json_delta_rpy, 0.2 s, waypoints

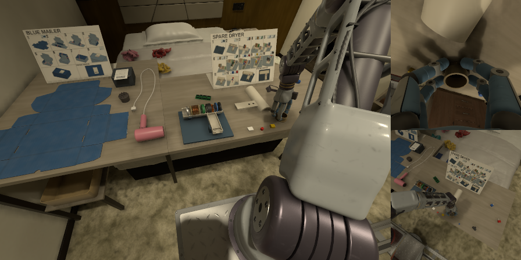R 735 -364 21, -21 -13 -97, 52 -85 0, 18, tips 19 -19 144, 18 16 143, -18 28 146, -18 -28 146. Base. Camera 292 175 559, 62 -12 -78, -20 -98 0

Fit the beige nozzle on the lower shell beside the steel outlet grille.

{"arm": {"position": {"x": 0.0, "y": 0.0, "z": 0.1}, "grip": 0.03, "thumb": {"thumb_x": 0.0, "thumb_y": 5.9, "thumb_z": -2.5}, "index": {"index_x": 0.0, "index_y": -8.0, "index_z": -2.0}, "middle": {"middle_x": 0.0, "middle_y": -22.6, "middle_z": -7.5}, "ring": {"ring_x": 0.0, "ring_y": 22.5, "ring_z": -7.6}}}
